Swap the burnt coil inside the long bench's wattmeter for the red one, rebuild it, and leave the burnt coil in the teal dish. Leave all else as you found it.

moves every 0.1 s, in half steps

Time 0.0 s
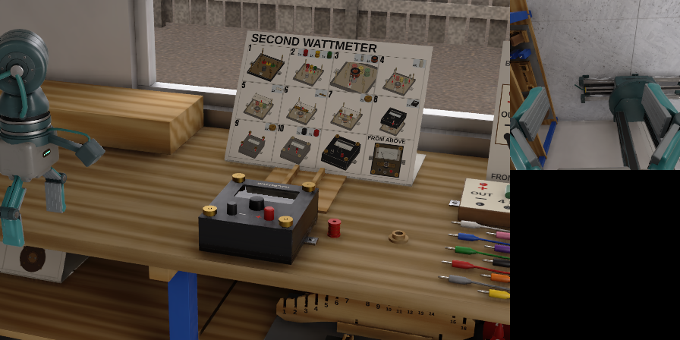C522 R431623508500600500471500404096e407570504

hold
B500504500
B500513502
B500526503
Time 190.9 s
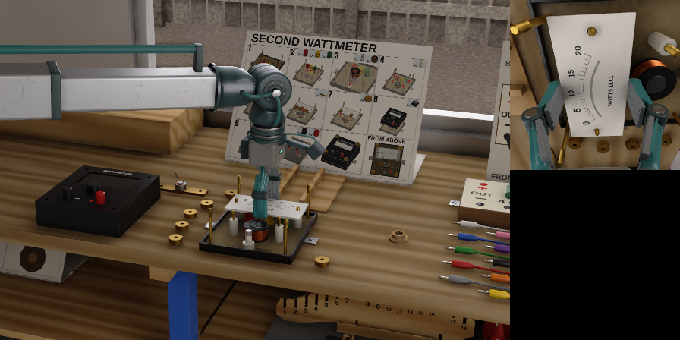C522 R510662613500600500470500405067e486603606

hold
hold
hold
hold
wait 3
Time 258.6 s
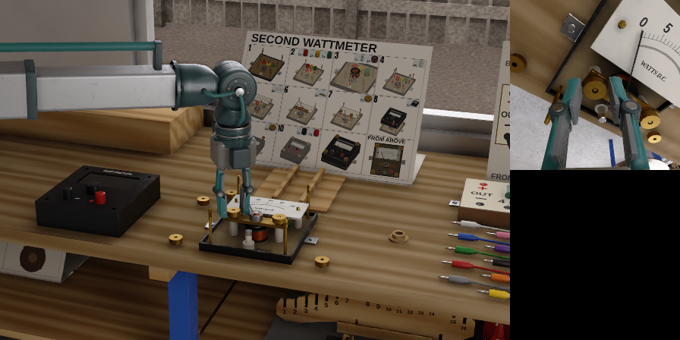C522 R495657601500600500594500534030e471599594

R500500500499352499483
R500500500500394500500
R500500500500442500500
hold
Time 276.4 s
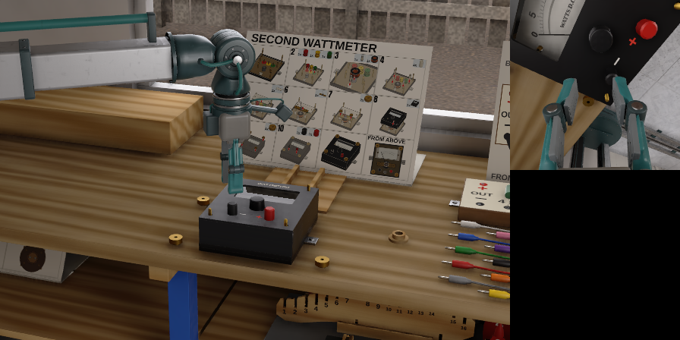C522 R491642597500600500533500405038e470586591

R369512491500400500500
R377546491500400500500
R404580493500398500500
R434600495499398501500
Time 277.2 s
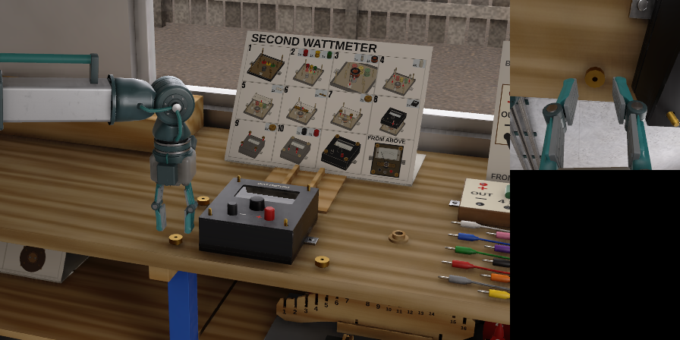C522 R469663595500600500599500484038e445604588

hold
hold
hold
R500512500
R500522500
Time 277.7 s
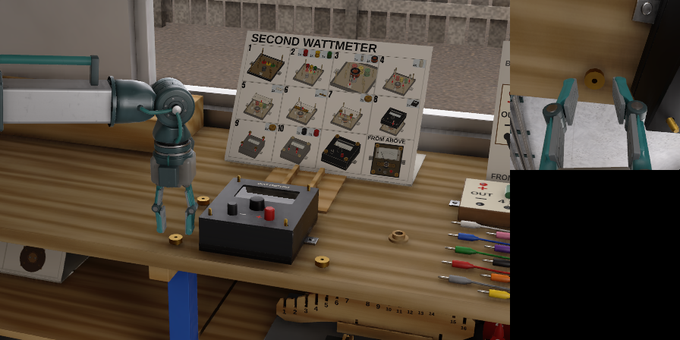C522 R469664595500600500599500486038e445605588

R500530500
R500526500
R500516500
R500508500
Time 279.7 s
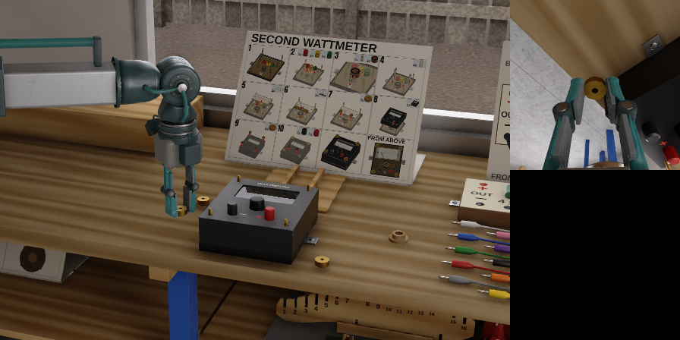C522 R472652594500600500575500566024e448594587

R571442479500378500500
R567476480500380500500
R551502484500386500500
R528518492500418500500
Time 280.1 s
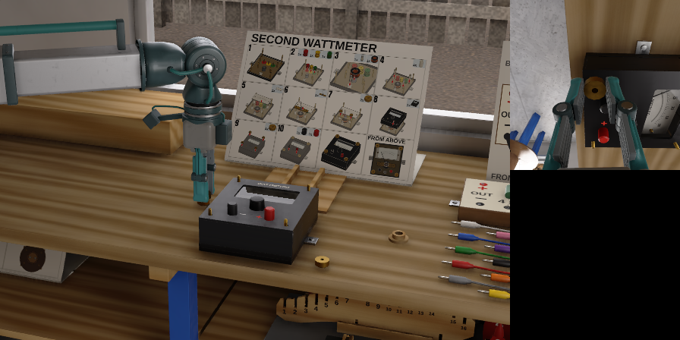C522 R483645591500600500516500599024e459588585

R513520496500454500500
hold
hold
hold
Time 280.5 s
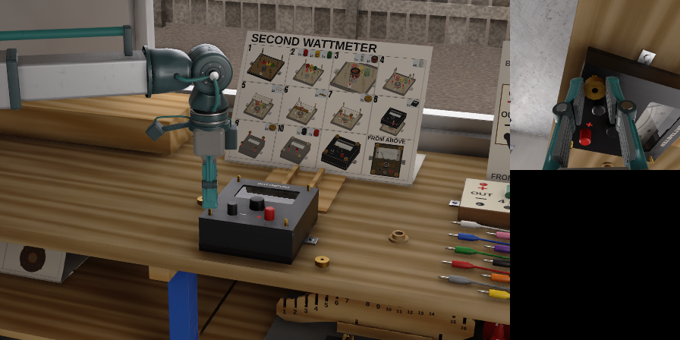C522 R485647591500600500496500600024e461591585

hold
R500504500
R500508500
R500512500
R500514500
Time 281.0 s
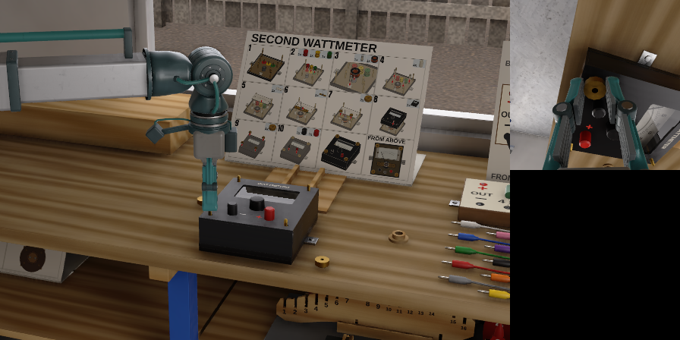C522 R485649591500600500496500600024e461591585

R500516500
R500518500
hold
R500508500
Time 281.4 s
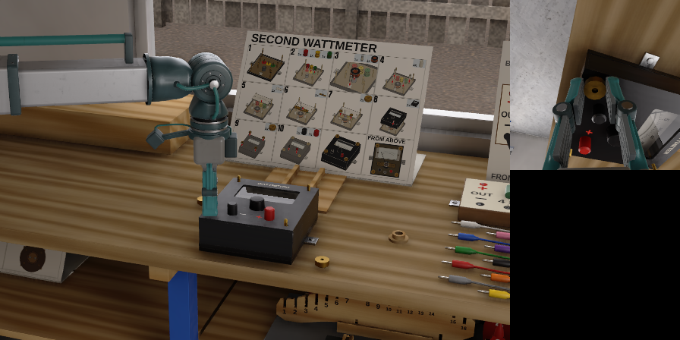C522 R485651591500600500496500600024e461594585

hold
hold
R500504500500550500500
R500504500500600500500
R500504500500640500500
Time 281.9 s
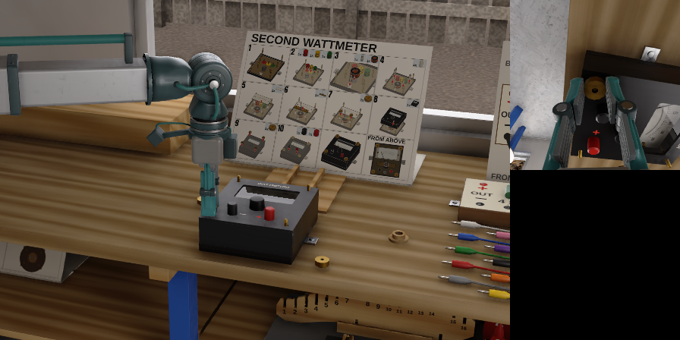C522 R485651591500600500518500598024e461594585

R500504500500652500500
R500504500500656500500
R500504500500658500500
R500504500500658500500
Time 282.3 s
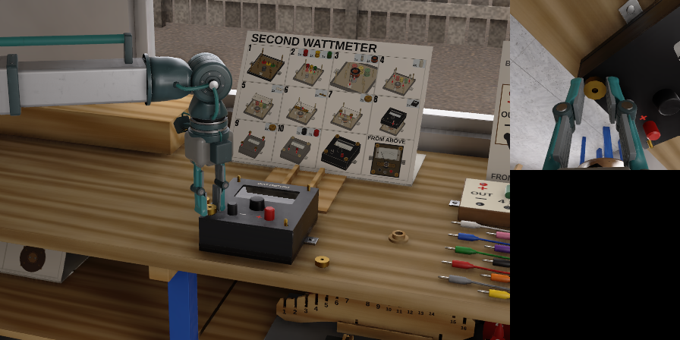C522 R485651591500600500587500550024e460594584

R500504500500658500500
R500504500500658500500
R500504500500658500500
R500504500500658500500
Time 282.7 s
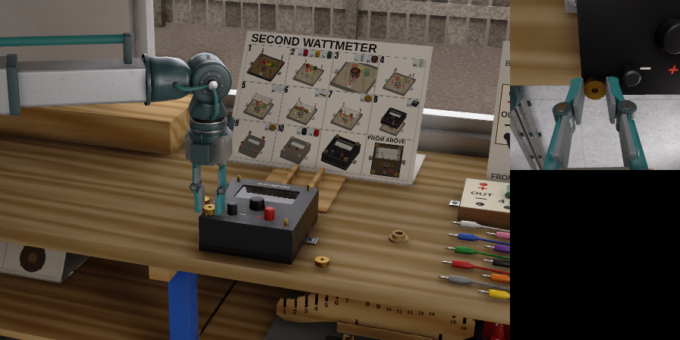C522 R484651590500600500593500463024e460594584

R500504500500658500500
R500504500500658500500
R500504500500658500500
R500504500500658500500
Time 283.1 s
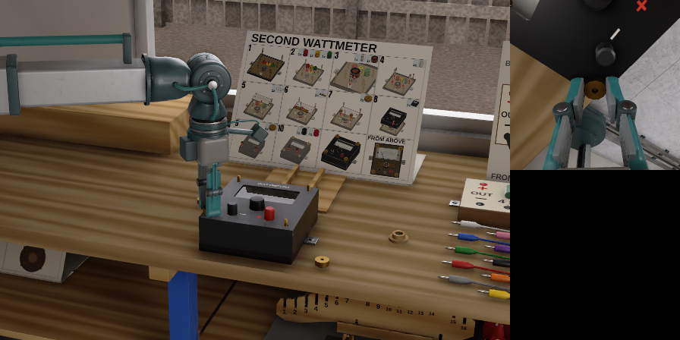C522 R484651591500600500529500404024e460594584

R500504500500658500500
R500504500501658501500
R500504500501658501500
R500504500501658501500
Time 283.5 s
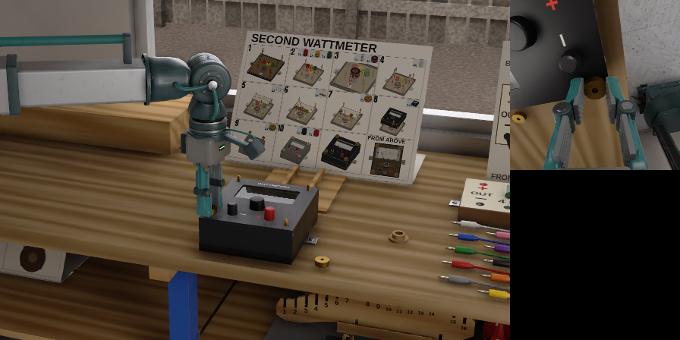C522 R484651591500600500453500412024e460594584

R500504500500658500500
R500502500500658500500
R500502500500658500500
R500502500500658500500
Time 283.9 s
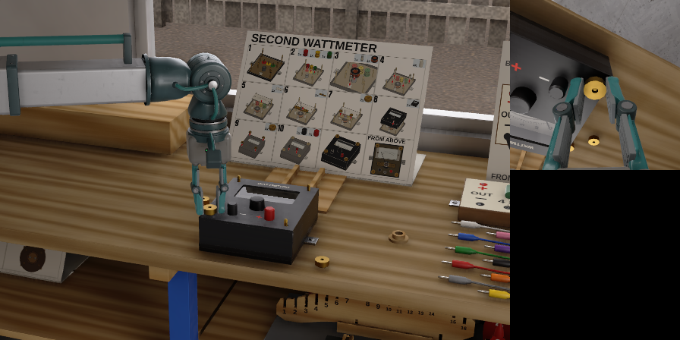C522 R485651591500600500400500494024e460594584

R500502500500656500500
R500502500500656500500
R500502500500648500510
R500502500500610500505
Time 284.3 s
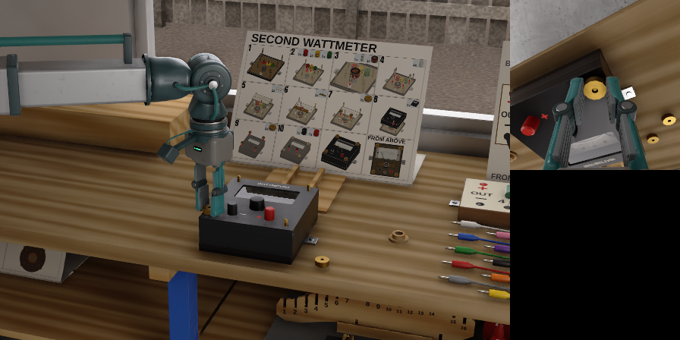C522 R485651591500600500432500573024e460594585

R500502500500558500500
R500502500500478500500
R500500500500412500500
R500500500500368500500
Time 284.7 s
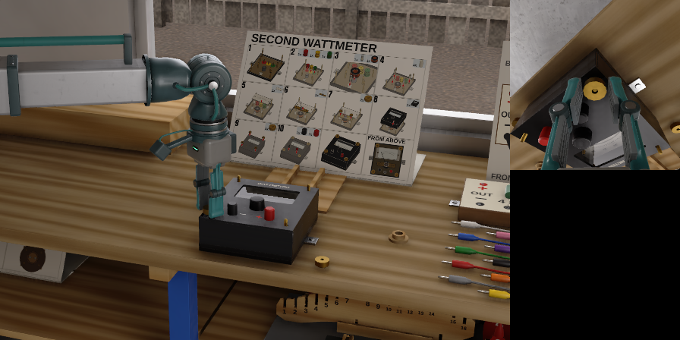C522 R484652591500600500444500583029e460594585

R500500500500350500500
R500500500500346500500
R500500500500344500500
R500500500500344500500
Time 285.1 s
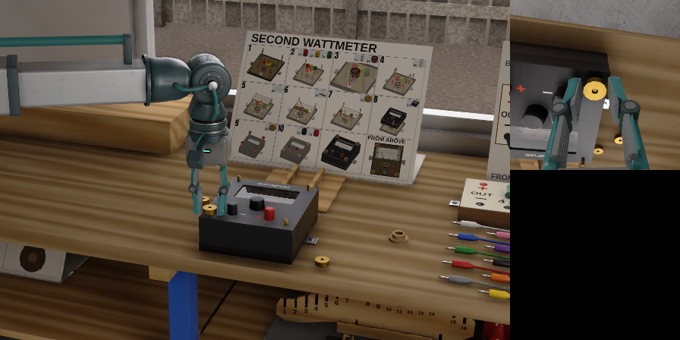C522 R484652591500600500400500502029e460594585

R500500500500342500500
R500500500500342500500
R500500500500344500500
R500500500500344500500
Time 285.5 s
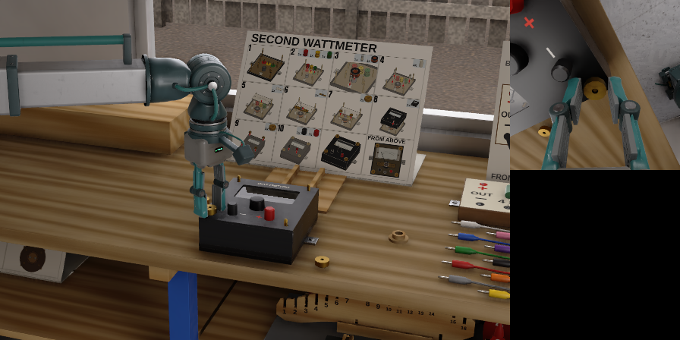C522 R484652591500600500436500423029e460594584

R500500500500344500500
R500500500500344500500
R500500500500344500500
R500500500500344500500
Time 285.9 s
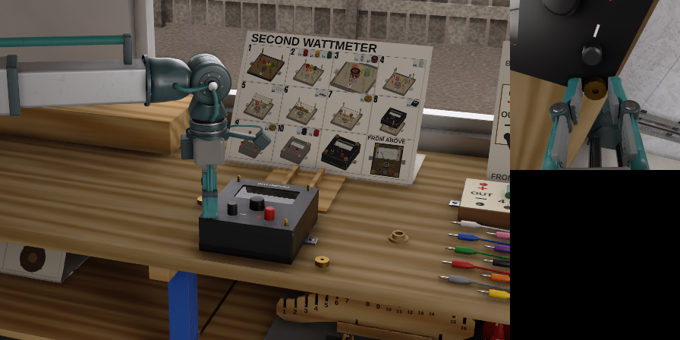C522 R484652591500600501520500402029e460594584

R500500500500344500500
R500500500499344499500
R500500500499344499500
R500500500499342499500
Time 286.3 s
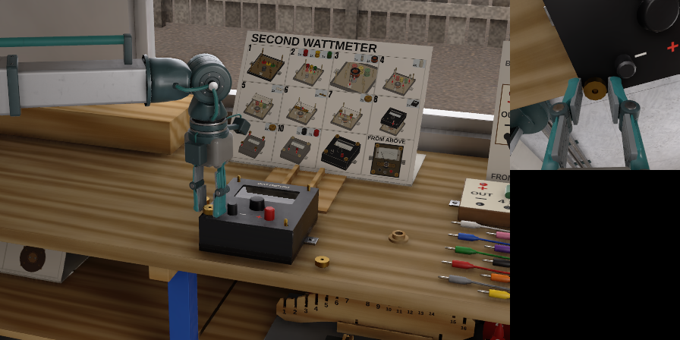C522 R484652591500600500583500445029e460594584

R500500500500342500500
R500500500500344500500
R500500500500344500500
R500500500500344500500
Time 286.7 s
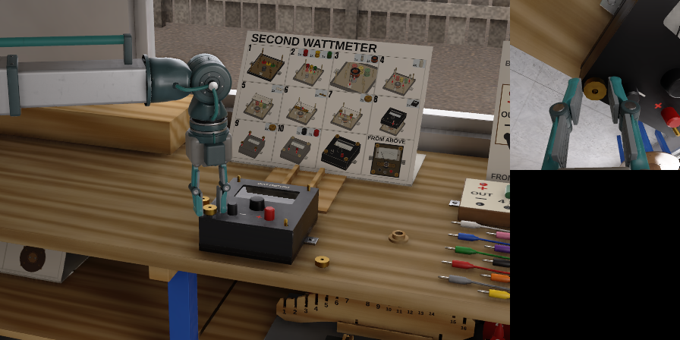C522 R484652591500600500591500541029e460594584

R500500500500350500484
R500500500500390500500
R500500500500442500500
R500500500500522500500
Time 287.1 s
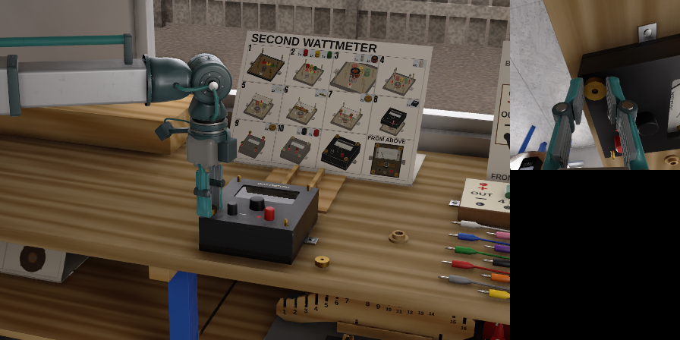C522 R484652591500600500544500590024e460594584

R500500500500588500500
R500500500500634500500
R500500500500652500500
R500500500500656500500
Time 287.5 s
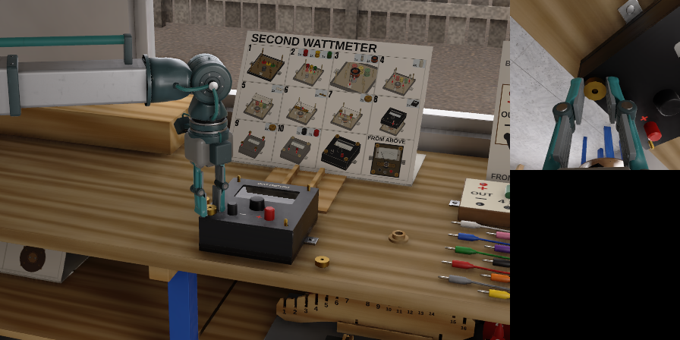C522 R484652591500600500587500549023e460594584

R500500500500656500500
R500500500500656500500
R500500500500656500500
R500500500500656500500
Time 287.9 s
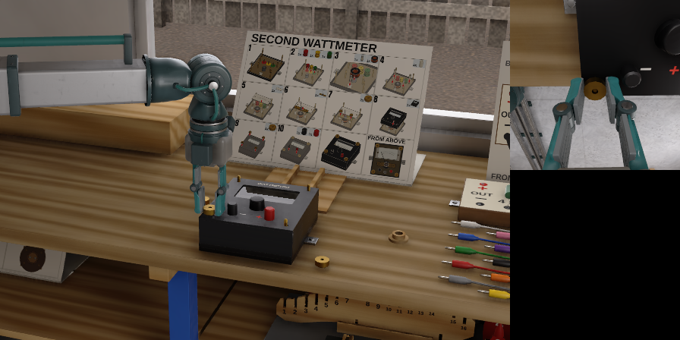C522 R485652591500600500596500473023e460594584

R500500500500656500500
R500500500500656500500
R500500500500656500500
R500500500500658500500
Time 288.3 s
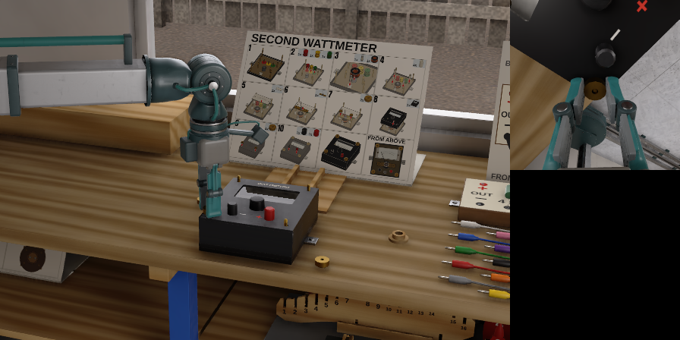C522 R485652591500600500529500404023e460594584

R500500500500658500500
R500500500500656500500
R500500500500656500500
R500500500500656500500
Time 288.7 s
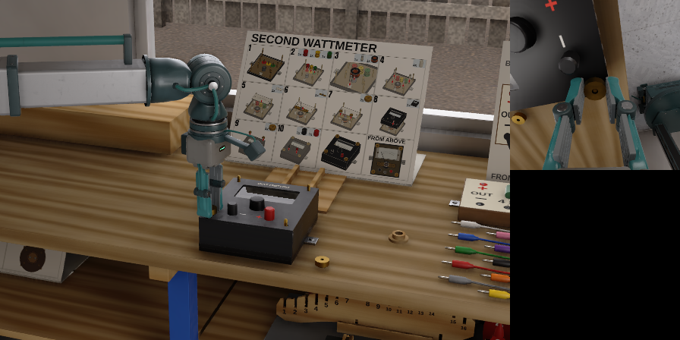C522 R485652590500600500443500418023e460594584

R500500500500656500500
R500500500500656500500
R500500500500656500500
R500500500500658500500
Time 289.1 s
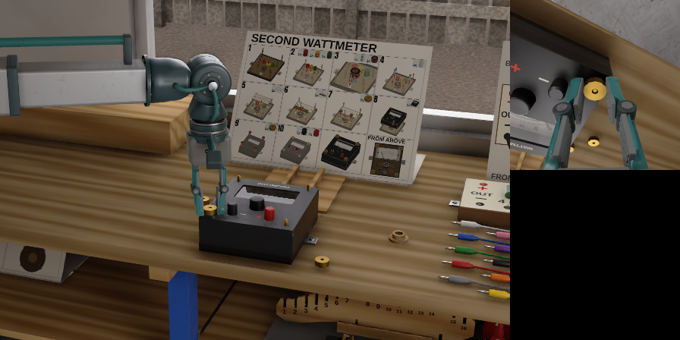C522 R485652590500600500400500493023e460594585

R500500500501658501500
R500500500501658501500
R500500500500648500510
R500500500500610500506
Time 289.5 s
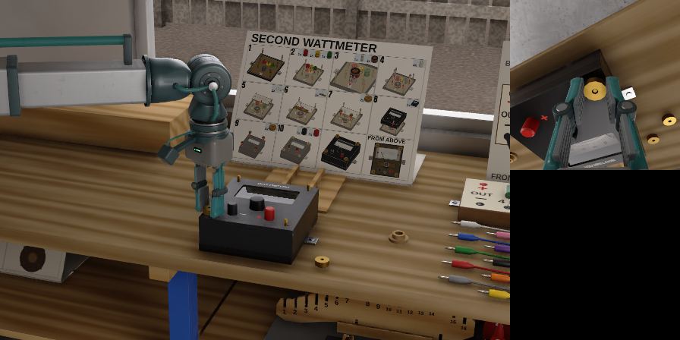C522 R484652590500600500425500566023e460594584

R500500500500566500500
hold
hold
hold
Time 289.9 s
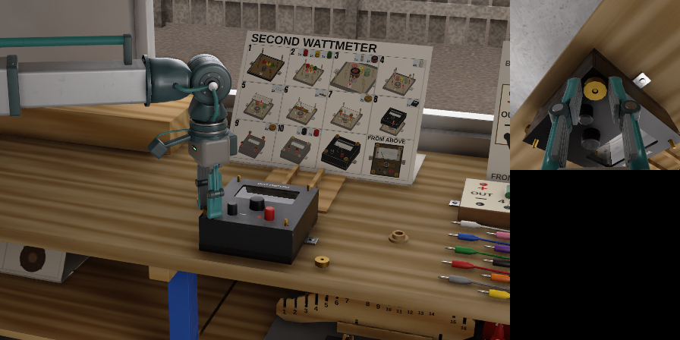C522 R484652590500600500456500590030e460594584

hold
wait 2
R500500500500450500500
R500500500500400500500
R500500500500360500500
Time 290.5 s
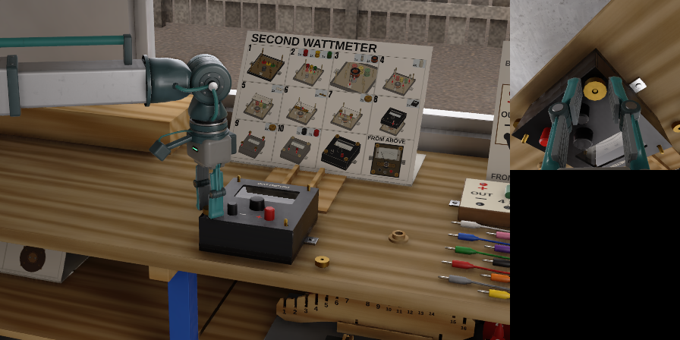C522 R484652590500600500437500578029e460594584

R500500500500348500500
R500500500500346500500
R500500500500344500500
R500500500500344500500
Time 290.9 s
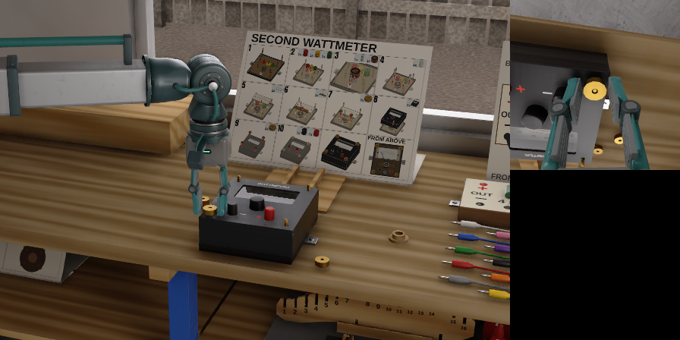C522 R484652590500600500400500502029e460594584

R500500500500344500500
R500500500500344500500
R500500500500344500500
R500500500500344500500
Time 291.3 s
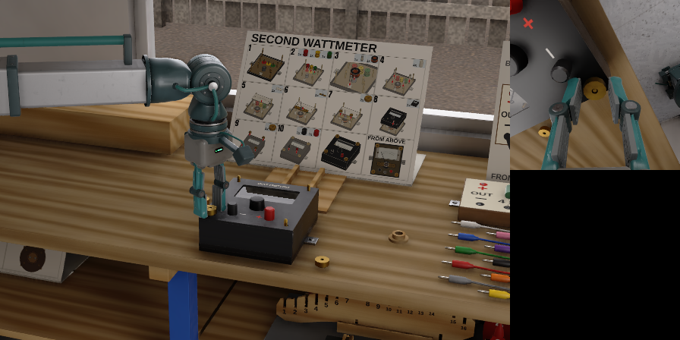C522 R484652591500600500436500423029e460594584

R500500500500344500500
R500500500500344500500
R500500500500342500500
R500500500500342500500
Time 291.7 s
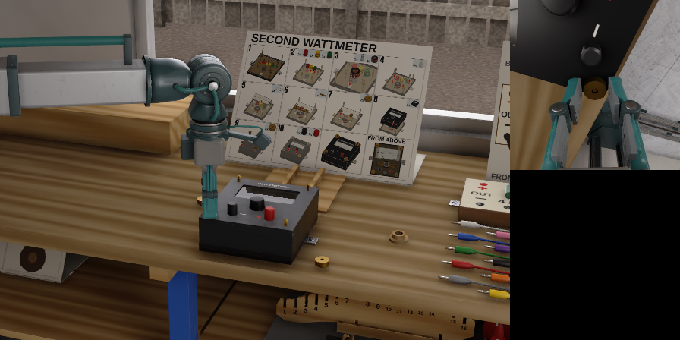C522 R484652590500600500520500402029e460594584

R500500500500344500500
R500500500500344500500
R500500500500344500500
R500500500500344500500
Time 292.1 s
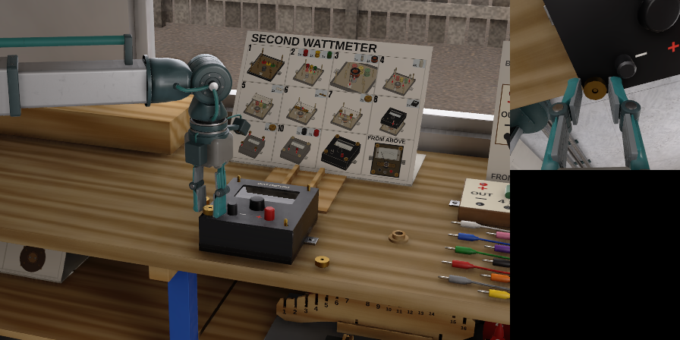C522 R484652590500600500589500455029e460594584

R500500500500344500500
R500500500500344500500
R500500500500344500500
R500500500501344499500
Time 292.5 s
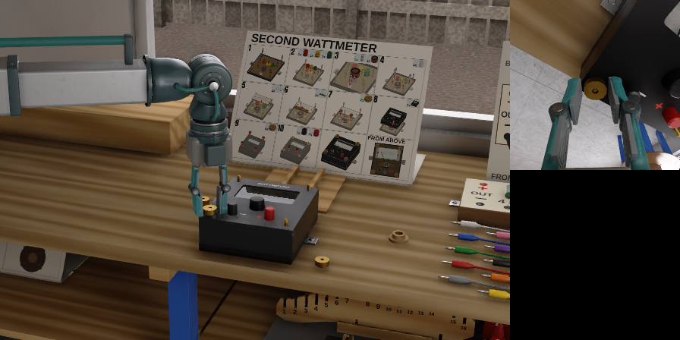C522 R484652590500600500595500531029e461594584

R500500500501350499484
R500500500500388500500
R500500500500442500500
R500500500500522500500
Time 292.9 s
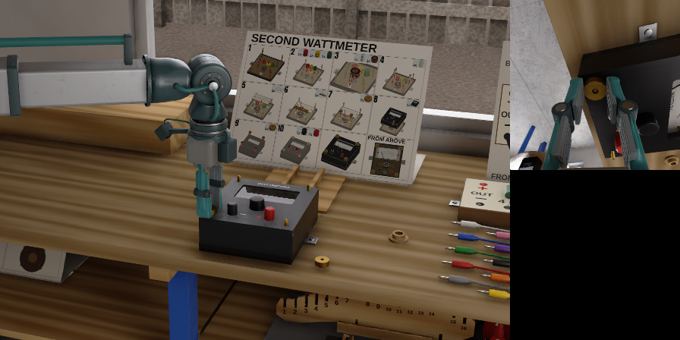C522 R484652591500600500544500590023e460594584

R500500500500590500500
R500500500500634500500
R500500500500650500500
R500500500500654500500
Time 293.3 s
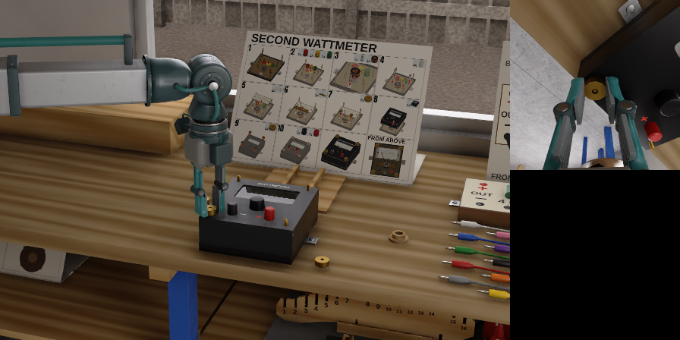C522 R484652591500600500587500549022e460594584

R500500500500656500500
R500500500500656500500
R500500500500656500500
R500498500500656500500
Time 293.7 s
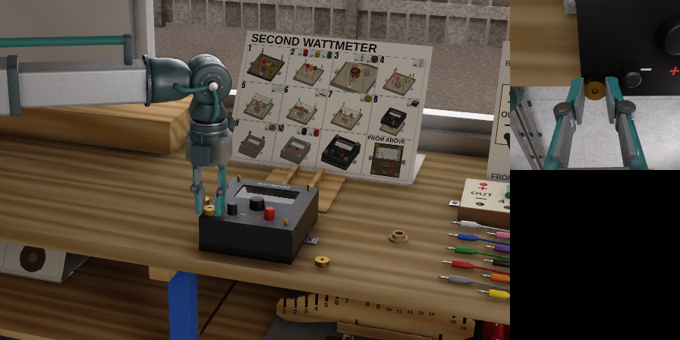C522 R485652591500600500596500473022e460594584

R500498500500658500500
R500498500500658500500
R500498500500656500500
R500498500500656500500
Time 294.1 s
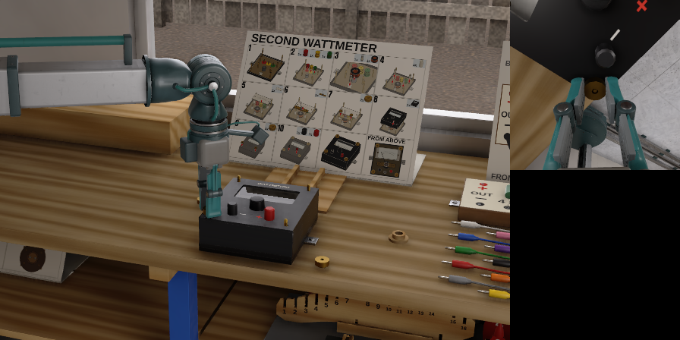C522 R485652591500600500539500408022e460594584

R500498500500656500500
R500498500500656500500
R500498500500656500500
R500498500500656500500
